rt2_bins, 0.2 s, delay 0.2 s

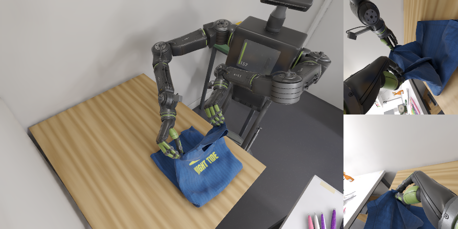R 647 -47 192, 18 87 -47, 98 -20 -1, 1, tips 16 37 125, 22 53 126, 9 53 126, -13 48 122, -28 49 109. L 411 0 195, 34 72 -60, -92 40 -4, 0, tips 16 -43 123, 21 -58 126, 4 -56 126, -12 -49 121, -28 -51 109. Base. Camera 1034 146 875, -58 -36 -74, -58 81 6

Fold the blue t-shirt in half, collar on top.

0 127 122 123 128 128 128 255 128 128 128 128 128 128 128 128 128 128 128 128 128 128 128 127 122 124 125 127 125 255 128 128 128 128 128 128 128 128 128 128 128 128 128 128 128 128 128 128
